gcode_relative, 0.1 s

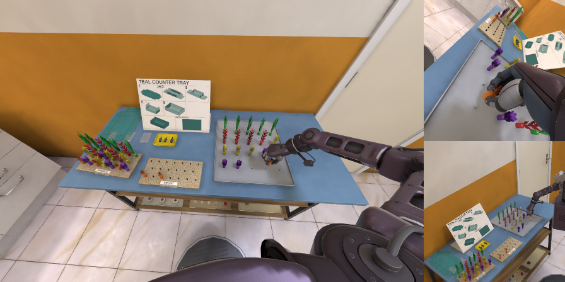R 404 -344 93, 0 -1 -100, 43 90 0, 8, tips 13 28 104, 20 49 105, 5 48 105, -8 34 49, -18 33 44. Base. Head -12 50. Camera 125 -19 648, 63 -13 -77, -20 -98 0

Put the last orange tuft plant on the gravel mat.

G91 G1 X2.4 Y24.7 Z4.6 A0.0 B0.0 C0.0 S0.0
M100 (thumb) 0.0 1.1 -1.0
M100 (index) 0.0 0.0 -1.0
